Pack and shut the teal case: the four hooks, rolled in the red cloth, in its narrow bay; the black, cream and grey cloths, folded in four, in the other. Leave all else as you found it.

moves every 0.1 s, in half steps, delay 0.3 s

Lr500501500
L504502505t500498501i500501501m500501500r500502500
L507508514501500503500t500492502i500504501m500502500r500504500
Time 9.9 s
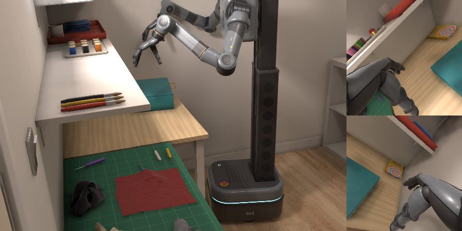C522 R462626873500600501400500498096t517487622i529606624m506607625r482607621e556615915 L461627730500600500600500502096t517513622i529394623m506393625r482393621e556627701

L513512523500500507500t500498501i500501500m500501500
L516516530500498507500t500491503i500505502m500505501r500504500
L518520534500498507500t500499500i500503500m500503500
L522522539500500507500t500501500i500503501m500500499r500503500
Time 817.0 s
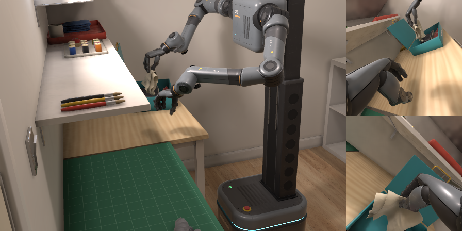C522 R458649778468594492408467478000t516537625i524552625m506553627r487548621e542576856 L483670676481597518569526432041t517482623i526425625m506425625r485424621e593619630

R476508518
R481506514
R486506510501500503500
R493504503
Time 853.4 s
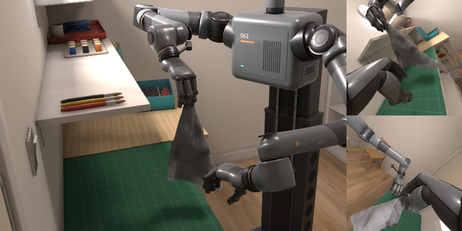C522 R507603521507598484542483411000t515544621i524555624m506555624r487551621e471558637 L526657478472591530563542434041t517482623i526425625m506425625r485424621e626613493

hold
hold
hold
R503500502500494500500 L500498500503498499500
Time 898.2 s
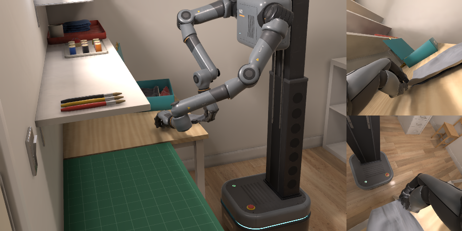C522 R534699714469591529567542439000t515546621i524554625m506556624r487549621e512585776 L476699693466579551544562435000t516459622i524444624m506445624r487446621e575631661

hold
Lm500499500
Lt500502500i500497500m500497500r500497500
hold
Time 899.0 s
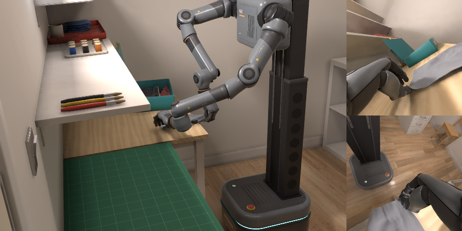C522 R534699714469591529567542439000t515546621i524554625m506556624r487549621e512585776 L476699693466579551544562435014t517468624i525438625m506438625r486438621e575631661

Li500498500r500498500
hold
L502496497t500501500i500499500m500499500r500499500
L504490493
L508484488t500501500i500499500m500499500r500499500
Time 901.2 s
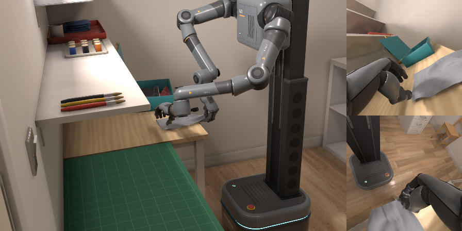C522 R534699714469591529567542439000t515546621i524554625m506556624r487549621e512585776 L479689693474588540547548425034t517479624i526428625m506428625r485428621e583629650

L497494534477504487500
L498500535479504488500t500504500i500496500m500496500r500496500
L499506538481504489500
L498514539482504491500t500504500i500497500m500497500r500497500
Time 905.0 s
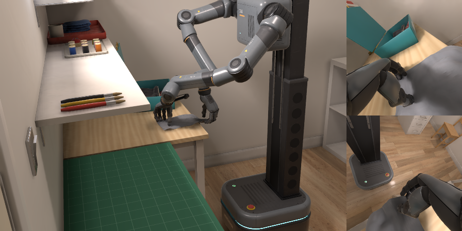C522 R534699714469591529567542439023t517527624i525566625m506567624r486567621e512585776 L479701713498600502547503412055t517489624i527418625m506418625r484418621e566622659

R512488489498506499500t500498500i500501500m500501500r500502500
R516482484497508498500i500501500r500501500
R516480484495510497500i500502500m500501500r500501500 L501504498
R515480488496512495500m500501500r500501500
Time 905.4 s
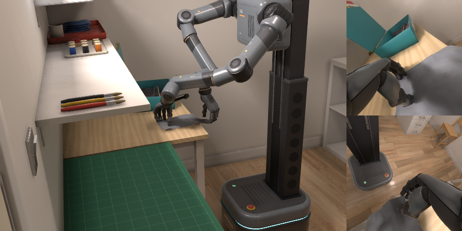C522 R535698713470591528566541438025t517526624i525567625m506568624r486568621e512585776 L479701713498600502547503412055t517489624i527418625m506418625r484418621e566622659

R514482493495514497500t500499500m500501500r500502500
R511484498492514497500i500501500m500501500r500501500 L498504499
R511486502491514496500t500498500i500501500m500502500r500501500 L497504498
R508486506491518496500r500501500 L492504497
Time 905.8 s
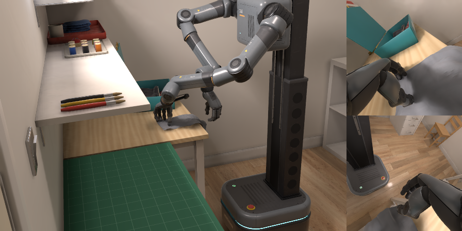C522 R539694710475593528562538431027t517525624i526569625m506569624r485569621e512584777 L479701713498600503547503412055t517489623i527418625m506418625r484418621e566622659

R507486504489520495500t500498500i500501500 L489504495
R507488504486522496500i500501500r500501500 L486504496
R507488507486524496500t500498500i500502500m500501500r500502500 L486504496
R508488510484524494500 L484504494
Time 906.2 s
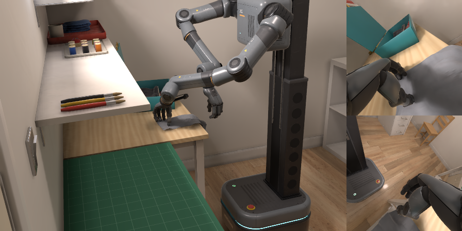C522 R541690710481595524554531421031t517523624i526570625m506571624r485571621e511584783 L478701713498600503547503412055t518489624i527418625m506418625r484418621e565622660

R506488509484524494500i500502500m500502500 L483504493t498499500
R505490511484526494500t500499500i500501500 L484504494t498500500
R505492511484528494500t500498500i500501500m500502500r500501500 L484504494
R507492512484526494500m500501500 L484504494
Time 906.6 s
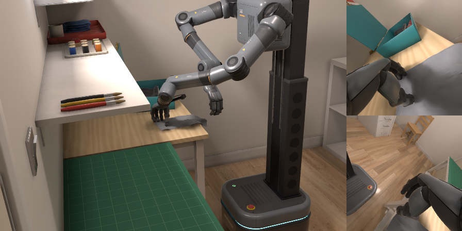C522 R543687711488598516539519410034t517522624i526572625m506572625r485572621e511589796 L474701712498600503547503412055t518489624i527418625m506418625r484418621e563621663

R505494511484526494500i500501500m500501500r500502500 L486504496
R503496509482526495500i500501500 L489504495
R503496509483526496500t500498500i500502500m500501500 L491504496
R502498511486526496500m500501500r500501500 L493504496
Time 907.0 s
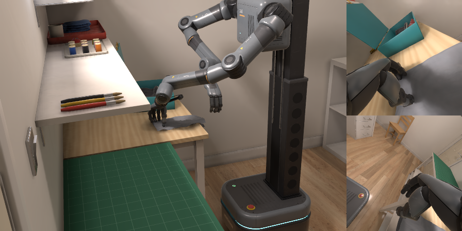C522 R545685714495600506521507402037t516520623i526573625m506574625r485573621e516598811 L471701711498600503547503412055t517489624i527418625m506418625r484418621e560620666

R501500510485524497500m500502500r500501500 L495504497t498499500
R503502509483520503500i500501500r500501500
R502504511484520509500t500499500i500501500r500502500
R502504511483522511500i500501500m500501500
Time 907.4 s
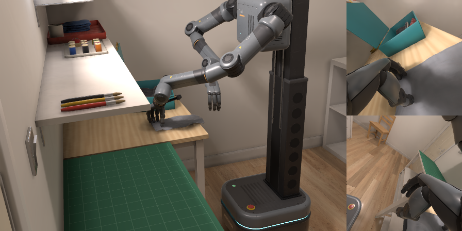C522 R545684715499600494501494400040t516519623i526575625m506575625r485575621e525608824 L469701711498600503547503412055t517489624i527418625m506418625r484418621e558619668

R501504513482522512500t500498500i500502500m500501500
R503504514482522512500m500501500r500501500
R504504512481524511500t500498500i500502500m500502500r500501500
R502504511481524511500r500501500 Lt500499500
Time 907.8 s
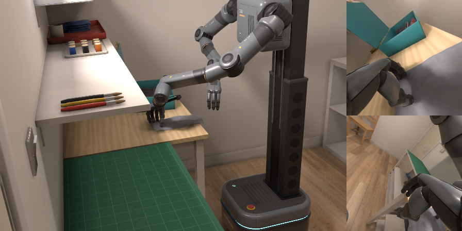C522 R545684718492598482485481403042t516518623i526576625m506576625r485577621e540617835 L469701711498600503547503412055t516489623i527418625m506418625r484418621e558619668

R502506511482524512500t500498500i500501500r500502500
R501506513481524514500i500501500m500501500
R503504514479524513500i500501500m500501500r500502500
R503504514479524513500i500501500m500501500e621518495
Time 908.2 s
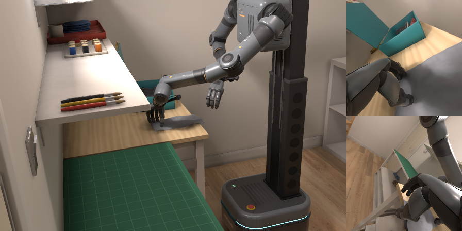C522 R545684720480594471470466411046t516516623i526578625m506578625r485578621e561626842 L469701711498600503547503412055t516489623i527418625m506418625r484418621e558619668

R503506514482524512500t501498500i500502500m500502500r500501500e596510490
R501510513483524511500r500501500e553502492
R499508512483522511500i500502500r500502500e511500498
R499506512482520512500t500499500m500501500e493500500
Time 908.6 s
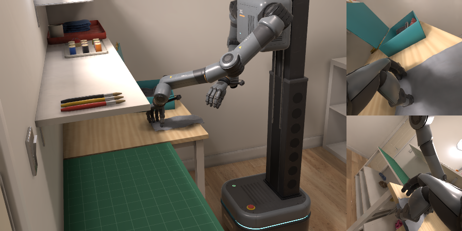C522 R545685724465586463458451424048t516515623i526579625m506579625r484580621e587631843 L469701711498600503547503412055t516489623i527418625m506418625r484418621e558619668

R501506513482520512500t500498500i500501500m500501500 Lt501500501
R501506513483520511500i500501500m500501500r500501500
R502506511484518509500t500498500i500502500m500502500r500501500
R501506510486518507500r500501500
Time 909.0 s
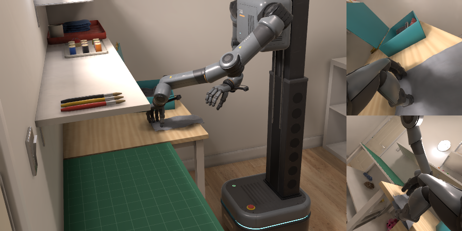C522 R544687727452578460451438439052t517513623i527581625m506581625r484581621e594632843 L469701711498600503547503412055t516489623i527418625m506418625r484418621e558619668

R501506510488516507500r500502500
R501506510488516507500t500499500m500501500
R499508509490514508500t500498500i500501500m500501500r500502500 Lt500500499
R499508509491512506500m500501500
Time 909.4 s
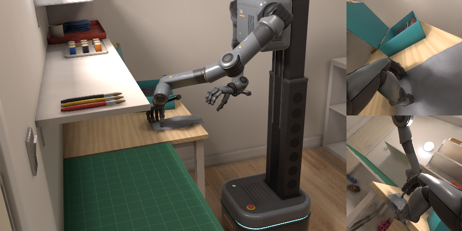C522 R544688729442570459447429454055t517511624i527583625m506583625r484582621e594633841 L469700711498600503547503412055t517489624i527418625m506418625r484418621e558619668

R498506506492512504500t500498500i500502500m500502500r500501500
R499506504493510503500r500501500
R501504503496506502500
hold
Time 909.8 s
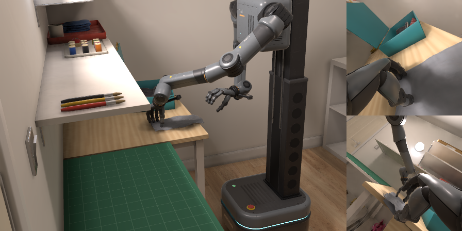C522 R544690731434564460447423465058t517509624i527583625m506584625r484584621e596635837 L469701711498600503547503412055t517489623i527418625m506418625r484418621e558619668

R499500502
hold
hold
hold
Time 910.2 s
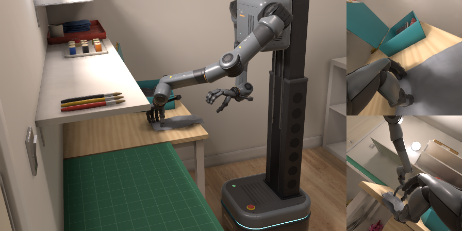C522 R544690732432562461446421470060t517509624i527585625m506585625r484585621e597636836 L469701711498600503547503412055t517489623i527418625m506418625r484418621e558619668

hold
R498502499
Lt500499501
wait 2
R491508496498504503500
R481516492497508505500t500499500i500501500m500501500r500501500
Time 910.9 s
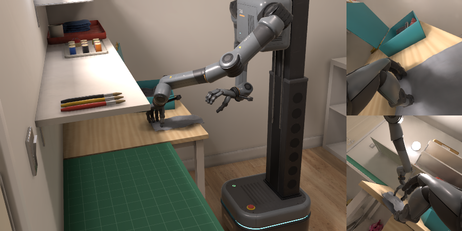C522 R544690732432562461446421469060t517509624i527585625m506585625r484585621e597636836 L469701711498600503547503412055t517489624i527418625m506418625r484418621e558619668

R473520487498510506500
R470526484497510508500t500498500i500501500m500501500r500501500
R466528482497512508500t500499500i500501500m500501500r500501500
R466528482497512508500t500499500i500501500m500501500r500501500
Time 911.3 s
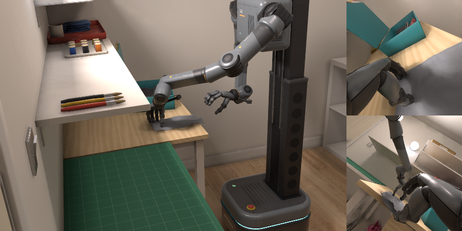C522 R541693731429559463447420473061t517508624i527585625m506585625r484585621e596638833 L469700711498600503547503412055t517489624i527418625m506418625r484418621e558619668

R468524486497508505500i500501500r500501500 Lt501500499
R473522489498504503500
R479518491
R484514492
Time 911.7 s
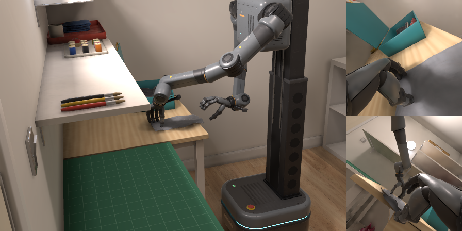C522 R533698727422554467450416479063t517507624i527586625m506586625r484586621e594643822 L469700711498600503547503412055t517489624i527418625m506418625r484418621e558619668

R484514494
R486514496
R487512494
R489510495
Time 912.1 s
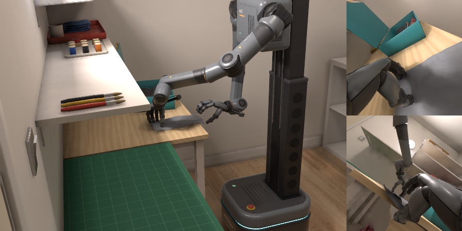C522 R529702725421553468451415480063t517507624i527586625m506587625r484587621e591645817 L469701711498600503547503412055t517489623i527418625m506418625r484418621e558619668

R488506497 Lt500500501
R486504496
R484502494
R483502493 Lt500499500
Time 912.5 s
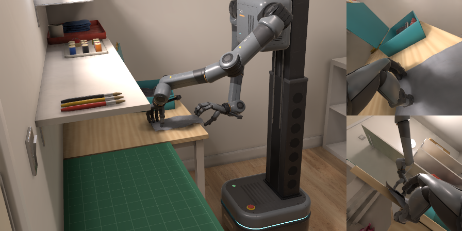C522 R526705724421553468451415480063t517507624i527586625m506587625r484587621e588646814 L469701711498600503547503412055t517489623i527418625m506418625r484418621e558619668

R481500492
R481498492
R480500494
R482500495
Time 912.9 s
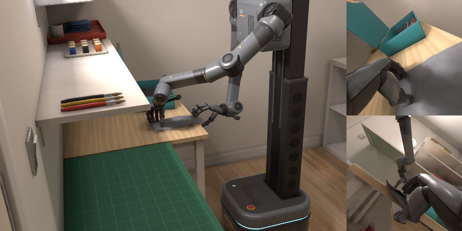C522 R523705723421553468451415480063t517507624i527586625m506587625r484587621e586647812 L469701711498600503547503412055t517489624i527418625m506418625r484418621e558619668

R486500496
R488500497
R492500497
hold
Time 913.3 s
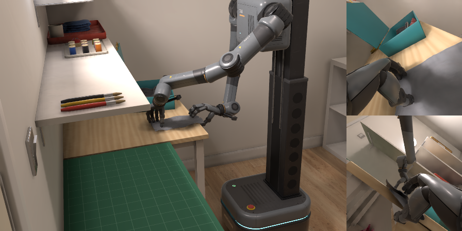C522 R519705722421553468451415480063t517507624i527586625m506587625r484587621e584647811 L469701711498600503547503412055t517489624i527418625m506418625r484418621e558619668

R500500500500502500500
hold
Rt500502500i500498500m500498500r500498500
R500498500t500505500i500497500m500499500
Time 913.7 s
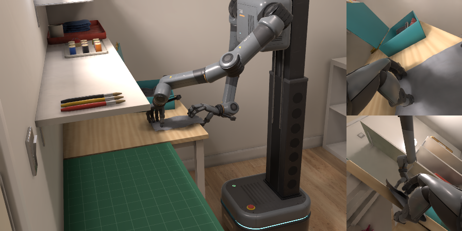C522 R517705721421553468451415480063t517507624i527586625m506587625r484587621e583647810 L469701711498600503547503412055t517489624i527418625m506418625r484418621e558619668

Rt500502500i500498500m500498500r500498500
R502496501t500504500i500498500r500497500
R502494501t501510500i500494500m500496500r500495500
R502494501t500504500i500495500m500495500
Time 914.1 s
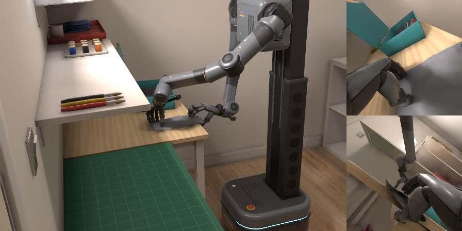C522 R518704721421553469451415481059t517510624i527584625m506586625r484585621e584647810 L469701711498600503547503412055t517489624i527418625m506418625r484418621e558619668

R502494501t500503500i500497500m500498500r500495500
R502494501t500511498i499493499m500495499r501494500
R503494502t500503500i500495500m500495500r500496500
R503494502r500497500 Lt501500500
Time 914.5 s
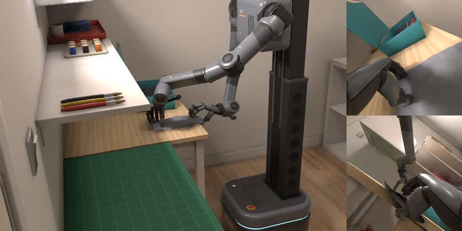C522 R518703721421553469451415481048t517516624i527580625m506581625r484581621e584647811 L469701711498600503547503412055t517489624i527418625m506418625r484418621e558619668

R504494501t500500501i500497501m500496501r500496500
Rt500499500i500500501m500498500r500496500
R502498501t500506499i500496499m500498499r500495500
R503500502t500501500i500496500m500497500r500498500
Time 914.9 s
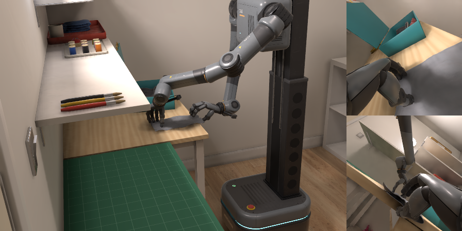C522 R519702722421553469451415481039t517520623i526575625m506576625r485576621e585647813 L469701711498600503547503412055t517489624i527418625m506418625r484418621e558619668

R504500501t500504500i499494500m500495500r500496500 Lt500500501
R504500501
R504500501t500504500i500495500m500495500r500495500
R503500502t500503500m500495500
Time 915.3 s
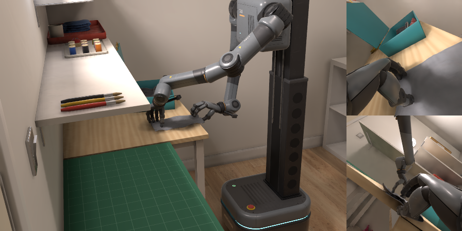C522 R520702722421553469451415481033t517523623i526570625m506573624r485571621e585646813 L469701711498600503547503412055t517489624i527418625m506418625r484418621e558619668

R503500502t500503500i500495500m500495500r500495500 Lt500500499
R504500501t500504500m500495500 Lt500502499i500501500m500501500r500501500
R504500501i500495500m500495500r500495500 Lt500497499i500504500m500503499r501507500
R504502501t500504500m500495500 Lt500493500i500506500m500504500
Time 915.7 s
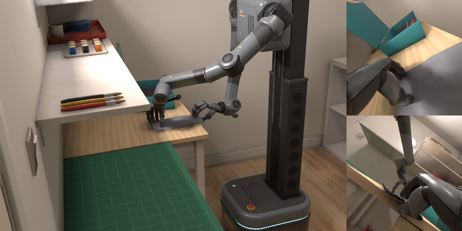C522 R521701723421553469451415481023t517526623i525565625m506567625r486566621e586646813 L469700711498600503547503412055t517489624i527418625m506418625r484418621e558619668

R503502502t500504500i500496500m500495500r500495500 Lt500495500i500504500m500503500r501506500
R503500502t500504500m500496500 Li500502500m500502500r500504500
R502500501t500504500e509500501 Li500502500m500502500r500504500
Rt500503499i500496499r500497500 Li500501500m500502500
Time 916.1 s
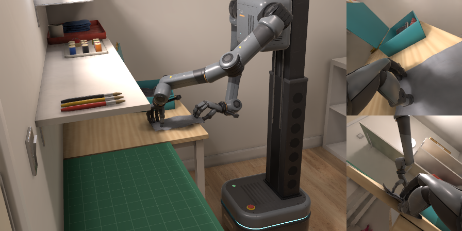C522 R522702723421553469451415481013t517530623i525560625m506561625r486561621e586646814 L469701710498600503547503412049t517487623i526422625m506421625r485424621e558619668

Rt501511496i499491497m500496498r501493500 Li500501500r500502500
Rt502517494i499488496m500494498 Lm500502500r500502500
Rt502520492i499488495m500493497 Li500501500
R500500500t502519492i499487495
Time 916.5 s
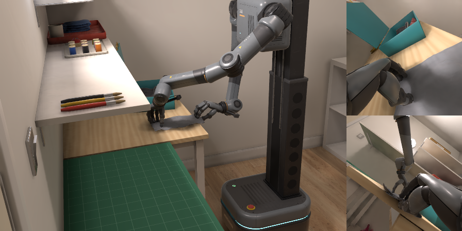C522 R522702723421553469451415481005t517535623i524556625m506557625r487556621e588646814 L469701710498600503547503412046t517486623i526424625m506423625r485428621e558619668

Rt502520492i499486494m500495498r500499500 Lr500501500
Rr500499500
Rm500494498
Rt503520492i499485494r500498500
